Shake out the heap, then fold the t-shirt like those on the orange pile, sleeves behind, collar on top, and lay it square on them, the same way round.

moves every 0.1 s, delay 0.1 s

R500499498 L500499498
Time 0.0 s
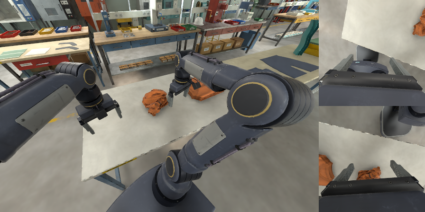C547 R528602357500600500425500434110e550530283 L446594313500600500575500566110e435531235 E459547

B499496495
B495485482
B490470466
B485458453
B483452445
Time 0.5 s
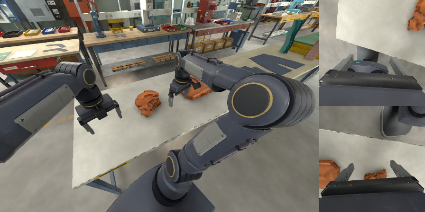C547 R528602357500600500425500434110e548530283 L446594313500600500575500566110e434531233 E459547

B481449441
L499500499 B482451443
B485459452
B489469464
B494482479
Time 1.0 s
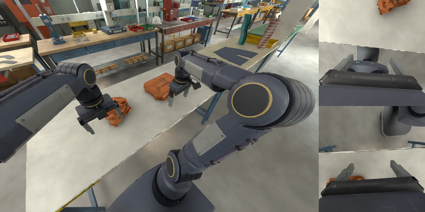C547 R527603357500600500425499434110e546530282 L445594312500600500575501566110e432531233 E459547

hold
hold
hold
hold
hold
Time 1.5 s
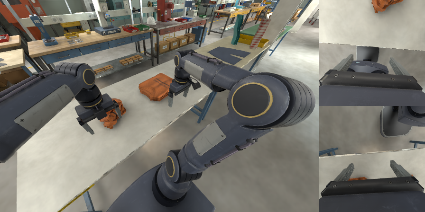C547 R528602357500600500425500434110e550530283 L446594313500600500575500566110e435531235 E459547

R500499499
hold
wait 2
E502500
E518504
E547509
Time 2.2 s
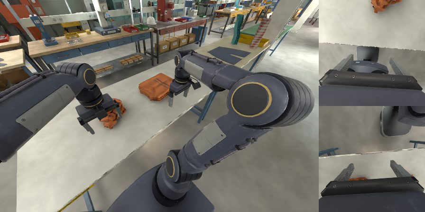C547 R528602357500600500424500434110e550530283 L446594313500600500575500566110e435531235 E459547

E581516
E607521
E617523
E608521
E584516
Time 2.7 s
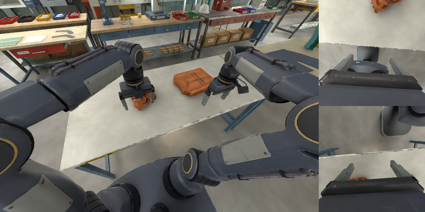C552 R578601337500600500404500471110e568529260 L485592329500600500596500529110e444529263 E483552

hold
hold
hold
hold
hold
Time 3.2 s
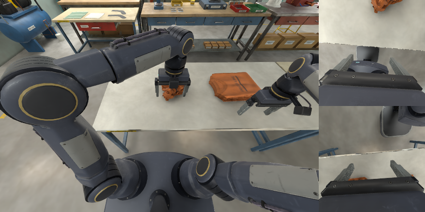C555 R605600311500600500400500499110e574527241 L515591331500600500600500501110e456528279 E500555

hold
hold
L499501508500503500500
L499502518500507500500
L499505527500511500500
L499508534500514500496
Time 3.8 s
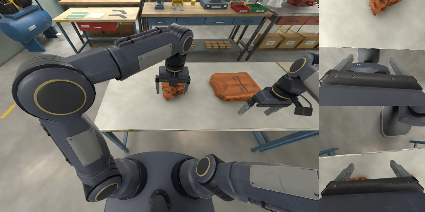C555 R606600311500600500400500500110e574527241 L515592335500600500600500495110e457529282 E500555

L499511535500515500500
L498513534501516499495
L498516532501516499500
L499518531501515500500
L500519529500515500500
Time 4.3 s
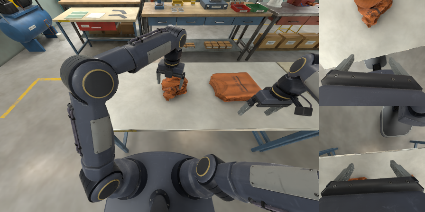C555 R606600311500600500400500500110e574527241 L515600356500600500593500464105e463536295 E500555

L499521527500516500497
L498522525501515500500
L499523523501515499500
L500525521501515499500
L499526520501515500497
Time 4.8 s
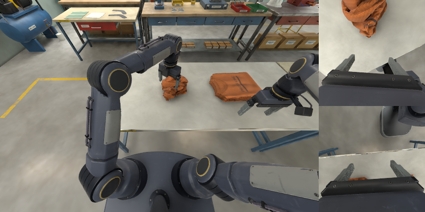C555 R606600311500600500400500500110e574527240 L515612371500600500578500438102e467546308 E500555

L499526519500515500500
L499528517500515500500
L499530515501515500500
L500530513501515500497
L499530511500513500500
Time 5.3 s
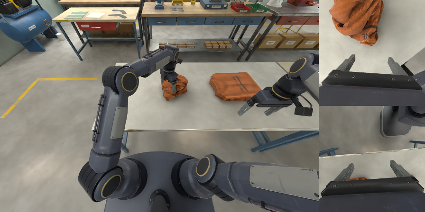C555 R606600311500600500400500500110e574527240 L515627380500600500559500419099e469557317 E500555

L500533510500510499500
L499537508501506499500
L499539506
L499532503
L500523502
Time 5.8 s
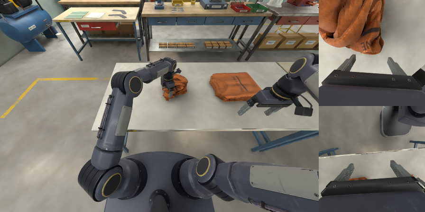C555 R606600311500600500400500500110e574527240 L515648386500600500546500411096e471567323 E500555

L500510500
hold
L499499499
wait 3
L499498499
L499498498
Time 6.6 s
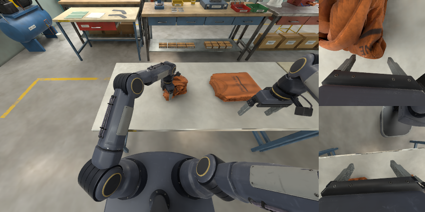C555 R606600311500600500400500500110e574527240 L515653386500600500546500411096e472570325 E500555

hold
L499499499
hold
hold
L499516499
L499531499
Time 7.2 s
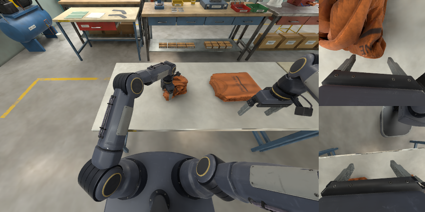C555 R606600311500600500400500500110e574527240 L515653386500600500546500411096e471570325 E500555

L499524499
L499507500500499500500
hold
hold
hold
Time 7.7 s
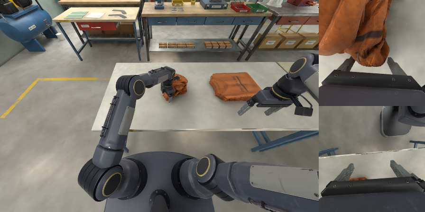C555 R606600311500600500400500500110e574527240 L515662386500600500547500412096e472574326 E500555

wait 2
L499502499
L499504499500501500500
L499505499
L500504499
L499505499
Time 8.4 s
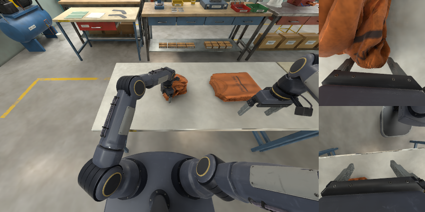C555 R606600311500600500400500500110e574527240 L515663386500600500546500411096e473575327 E500555

L499505499
L499505499
L499499499
hold
hold
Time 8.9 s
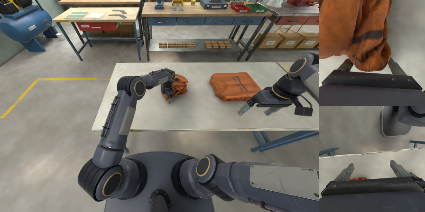C555 R606600311500600500400500500110e574527241 L515665386500600500546501411096e473576327 E500555

hold
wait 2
L500499499500500500484
hold
hold
L499500499
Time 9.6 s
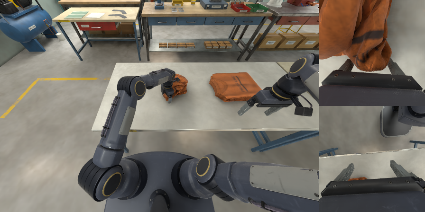C555 R606600311500600500400500500110e574527240 L515665386500600500546500411084e473576327 E500555

L499500499500500500484
hold
hold
hold
L499499499500500500490
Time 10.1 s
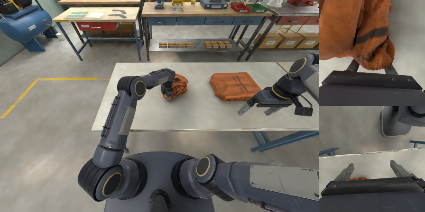C555 R606600311500600500400500500110e574527240 L515665386500600500546500411064e473576327 E500555

L499499499500500500490
L499499499500500500493
hold
hold
hold
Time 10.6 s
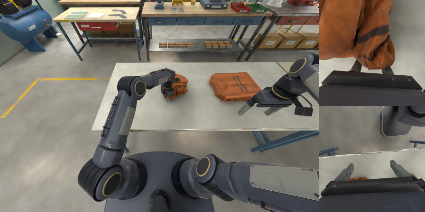C555 R606600311500600500400500500110e574527240 L515665386499600500546500411049e473576327 E500555

L500500499500500499490
L500500499500500499490
L499499499500500500494
hold
hold
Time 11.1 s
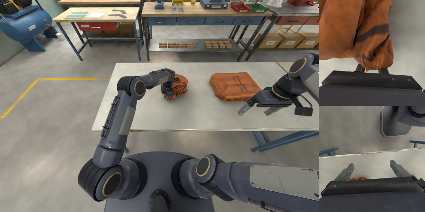C555 R606600311500600500400500500110e574527240 L515665386500600500546500411032e473576327 E500555

L499500499500500500490
L499500499500500500490
L499499499500500500493
hold
hold
L499500499500500500504
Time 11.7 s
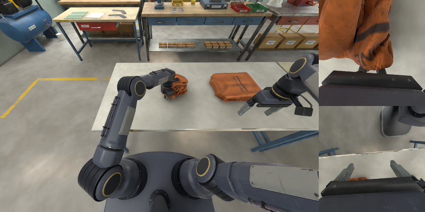C555 R606600311500600500400500500110e574527240 L515665386500600500546500411022e473576327 E500555

hold
hold
L499499499500500500492
L499499499500500500492
L499500499500500500492
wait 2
L500499499500500500495
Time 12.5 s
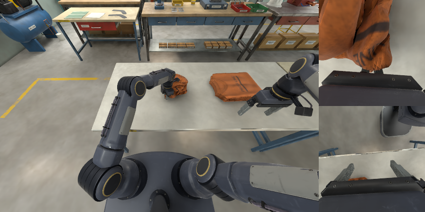C555 R606600311500600500400500500110e574527240 L515665386499600500546500411011e473576327 E500555

L500499499500500500495
L499500499500500499495
hold
L499499499500500500500
hold
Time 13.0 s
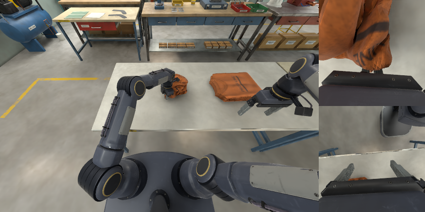C555 R606600311500600500400500500110e574527240 L515665386500600500546500411010e473576327 E500555

hold
hold
hold
R499498500501499500500 L499491499500497500500
R498497500503499500500 L498480499500494500500
R498496501504498500500 L498468499500492500500
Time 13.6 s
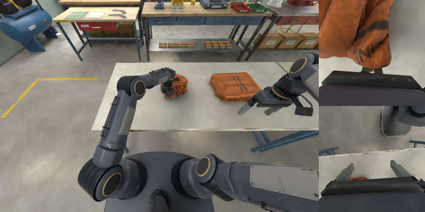C555 R606599311500600500400500499110e574527240 L515664386499600500547500412010e473575327 E500555

R497495501505497500500 L497460498500489499500
R497495502505498500500 L497456498500487499500
R497494502506498500500 L497456498500487500500
R497494503506497500500 L497457498500487500500
R497494502506496500500 L497457498500486500500
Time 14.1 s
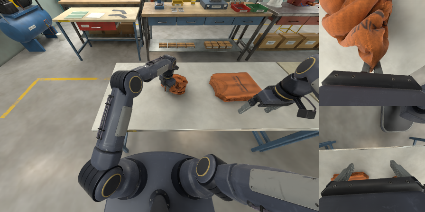C555 R605597313499599511400500494110e572528237 L514641385500600500566500425010e471565322 E500555

R496493503507496501500 L497459498500484499500
R496493503507497501500 L497464498499483497500
R496493503506497501500 L497466498499483496500
R496494503506497501500 L498469498499483495500
R496494503507496502500 L499470498499482495500
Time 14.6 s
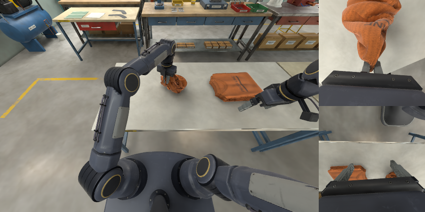C555 R603594315496597522401499488110e570528232 L513620385505600500586496449009e470558318 E500555

R496494502506496502500 L497471498499482495500
R496493502506497501500 L498473498499482495500
R496493503506497501500 L497474499500482495500
R496494503506497502500 L497475498499483495500
R496493503507496502500 L497475498499482495500
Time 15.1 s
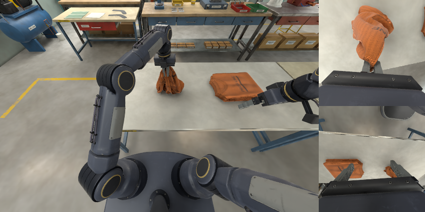C555 R601591317492594533402498481110e569529229 L512605384514599501597486481009e467554315 E500555

R495493503507496502500 L497476499499482495500
R495493503506497502500 L498476498500482494500
R495493503506497501500 L497476499500482494500
R496493503506496501500 L497476499499482495500
R496493503506496502500 L497477499499482495500
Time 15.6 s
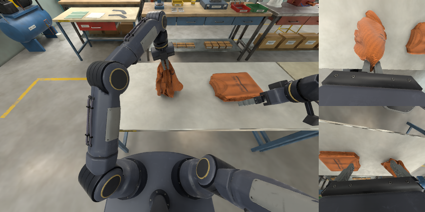C555 R600588319487590542403497475110e569530226 L511594384522597506597477511009e464549311 E500555

R496493503506497502500 L497477499499482495500
R495493502507497501500 L497477499499483495500
R495493503507496501500 L497477499500483495500
R496492503506496502500 L497478498500482495500
R496492503506497502500 L497477498499482495500
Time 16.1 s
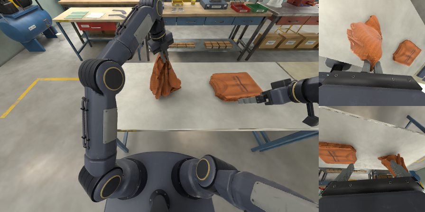C555 R597584322480583552406498467110e569531223 L510580384529595513583468546009e462545308 E500555

R495493503506497502500 L497477499499482494500
R495493503506496502500 L496476500499482494500
R495492502506496501500 L496476499499483495500
R495492502507497501500 L497475499500482495500
R495493502507497502500 L497475498500482495500
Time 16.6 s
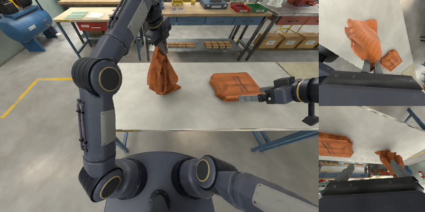C555 R595580324473576560408499460110e570532222 L509567384532592522559462571009e461542304 E500555

R495493503506496502500 L497474498499483494500
R494492503506495503500 L498473499499486490500
R494492502505495504500 L499473499499489487500
R494492502505495504500 L499471498499490485500
R494492502506494504500 L499471498500491484500
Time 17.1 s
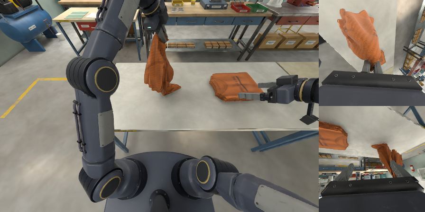C555 R593577326465567565411499454110e572533221 L508555384539587529533457584009e461541302 E500555

R494492502506494505500 L499470499500491484500
R494492502505495505500 L499470498499490484500
R494492502505494504500 L499470498499490484500
R494492501506494504500 L498471498500490484500
R493492501505495505500 L499470499500490484500
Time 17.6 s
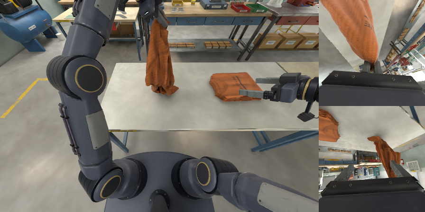C555 R590572327451556567418497443110e576533222 L508537384559571538500453588009e454537299 E500555

R493492502505494505500 L498469498499490484500
R494492502505494504500 L498469498499490484500
R494492502506495504500 L498469499500490484500
R493492501506495505500 L499469498500491485500
R493492501505494505500 L498469498500491485500
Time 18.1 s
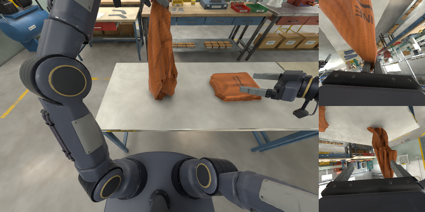C555 R587568329440544566425496434110e579533225 L508521384570552550469459586009e449534292 E500555

R494492502505494504500 L497469498499490484500
R494492501506495504500 L497469498499490484500
R493491501506494505500 L497467498500490484500
R494491501505494505500 L497468498500490485500
R494492502505494504500 L496467498500490484500
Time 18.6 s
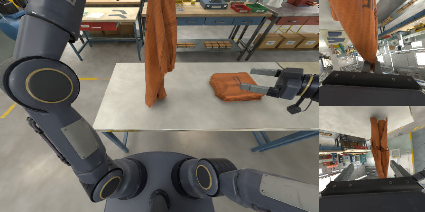C555 R584564330429532563433497426110e581532230 L507504383572532562444473578008e446531287 E500555

R494492501505495504500 L497469498499491484500
R493491500506495505500 L496468498499490484500
R494491500506495504500 L496468497500490485500
R495493500504495503500 L496474497500492487500
R496495500503496503500 L497482498500494491500
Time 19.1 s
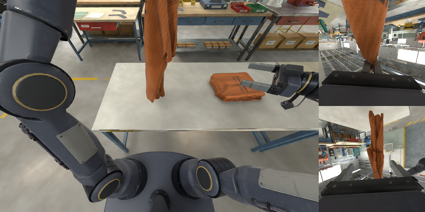C555 R581560331421521558440499420110e582531235 L506488383566514573427492568008e447529282 E500555

L498490499500497495500
L499496499
hold
hold
hold
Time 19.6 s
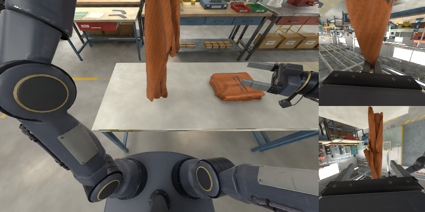C555 R580559332419517556443500418110e582531238 L505483383563508577423499564008e448528281 E500555

hold
R498499498
R498498498 L498500498
hold
hold
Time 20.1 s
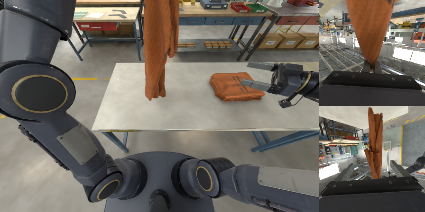C555 R580559332419517556443500418110e582531237 L505484383564508577423498564008e448528281 E500555

hold
hold
hold
R499498498e498498501 L499497498
R499493498e498492501 L499492498e501494501
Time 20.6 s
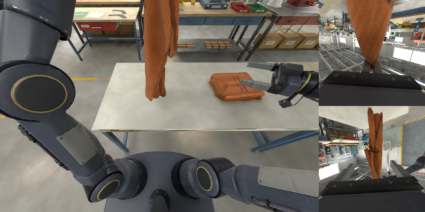C555 R580559332419517556443500418110e582531237 L505484383564508577423498564008e448528281 E500555

R499485499e499485501 L499485498e500486501
R498478499e500481499 L499478498e502482503
R499475499e501480498 L498475499e505482505
R499475499e500480499 L498475499e504481505
R499479499e500480500 L499479498e501481502
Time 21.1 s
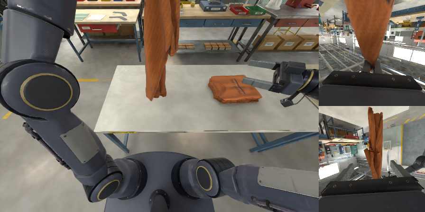C555 R580557332419517556443500418110e582531237 L505482383564508577423498564008e449529282 E500555

R499480498e500480500 L499480498e500480500
R499481498e500481500 L499480498e500480500
R499481499e500480500 L498480498e500480500
R499480499e500480501 L498481499e500480500
R499483499e500481501 L499483499e498480498
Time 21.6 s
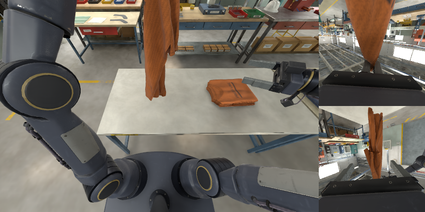C555 R580557332419517556443500418110e582532237 L505482383564509577423498564008e449530282 E500555

R499488498e500481502 L499487498e495480495
Le496488495
hold
hold
R499498499
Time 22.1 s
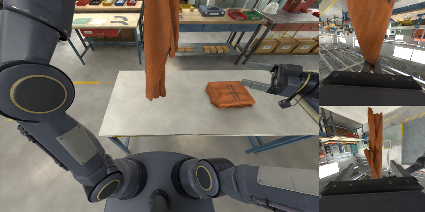C555 R580559331419517556443500418110e582530238 L505484383564508577423498564008e448528280 E500555

hold
hold
hold
E501495
E501474
E500447
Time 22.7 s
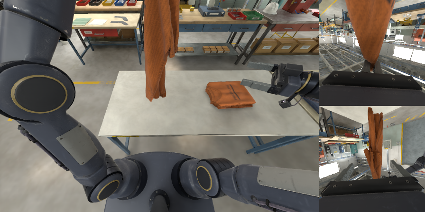C555 R580559331419517556443500418110e582531237 L505484383564508577423498564008e448528280 E500555

E500428
E500429
E500452
hold
hold
